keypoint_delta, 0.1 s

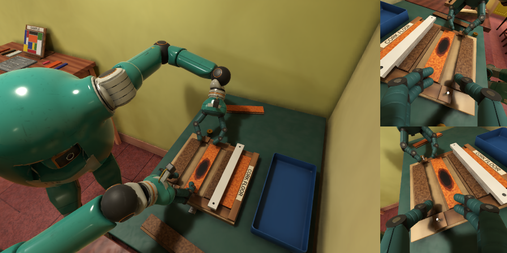R -50 550 356, 47 64 61, 72 12 -68, 38, tips 0 -29 145, 12 27 146, -12 27 146. L 39 551 532, -24 64 -73, -97 -12 21, 38, tips 0 28 145, 12 -27 146, -12 -27 147. Base. Camera 585, -3 68 74, 100 5 0

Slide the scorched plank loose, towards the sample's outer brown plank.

R496503505t500500500i500500500m500500500 L496503499504501500495499502t500499500i500500500m500500500 B500500500
